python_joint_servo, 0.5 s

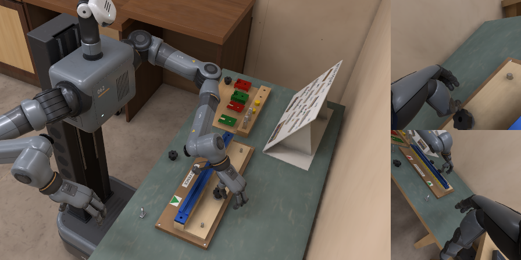R joints -49 63 69 139 103 -77 -9, 339 -420 182, 0 -1 -100, 91 42 -1, 96, tips 17 -13 122, 29 106 123, 6 107 125, -18 107 121. L joints 75 28 -76 87 43 -72 76, 654 -62 45, 0 0 -100, -100 9 0, 33, tips 11 -28 121, 26 -77 125, 6 -77 125, -13 -40 66. Torso joints 626. Camera 905 -861 1179, -32 64 -70, 86 50 6
right.servo_j([-0.849, 1.095, 1.196, 2.428, 1.794, -1.351, -0.158])
right.gripper.move(0.096)
right.move_thumb(0.017, -0.013, 0.122)
right.move_index(0.029, 0.106, 0.123)
right.move_middle(0.006, 0.107, 0.125)
right.move_ring(-0.018, 0.107, 0.121)
left.servo_j([1.305, 0.492, -1.323, 1.511, 0.754, -1.250, 1.318])
left.gripper.move(0.033)
left.move_thumb(0.011, -0.028, 0.121)
left.move_index(0.026, -0.077, 0.125)
left.move_middle(0.006, -0.077, 0.125)
left.move_ring(-0.013, -0.040, 0.066)
torso.move(0.626)

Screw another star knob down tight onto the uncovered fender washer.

right.servo_j([-0.848, 1.099, 1.192, 2.424, 1.793, -1.349, -0.159])
right.move_index(0.029, 0.106, 0.124)
left.servo_j([1.253, 0.555, -1.321, 1.711, 0.693, -1.395, 1.488])
left.gripper.move(0.047)
left.move_thumb(0.019, -0.013, 0.124)
left.move_middle(0.006, -0.078, 0.125)
